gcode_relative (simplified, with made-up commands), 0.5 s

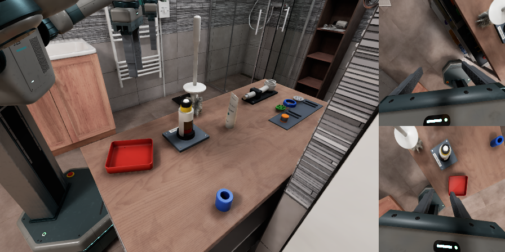R 514 -189 273, -1 0 -100, -16 -99 0, 54. L 563 215 253, 0 0 -100, 0 -100 0, 128. Camera 593 -798 491, 12 80 -59, 99 -14 2

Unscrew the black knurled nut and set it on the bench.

T1 G91 G1 X68.9 Y-7.0 Z-35.7 A0.1 B-0.3 C-19.5 S53.9
